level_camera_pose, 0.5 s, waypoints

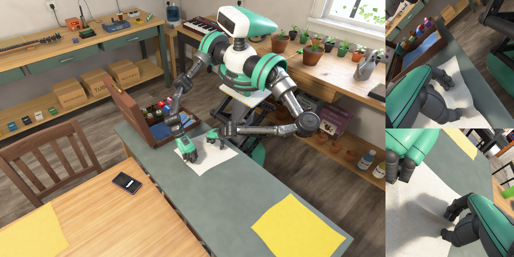R -50 921 772, -2 100 0, 63 1 -78, 22, tips 15 28 125, 24 65 125, 6 66 125, -9 40 66, -22 39 59. L 91 921 861, -1 100 1, 63 1 -78, 45, tips 15 -11 124, 24 -72 126, 6 -72 126, -10 -40 66, -21 -39 59. Base. Camera 1717, -3 68 73, 100 4 0
R488730443498600500563501422022t500500500i500500500m500500500r500500500l500500500 L523730465499600501563501422045t500500500i500500500m500500500r500500500l500500500 B500500500

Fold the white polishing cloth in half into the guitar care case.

R487730443498600500563501422023t500501500 L523732465499600502562502422025t500484498i499504499m500503499r500500495l501499496
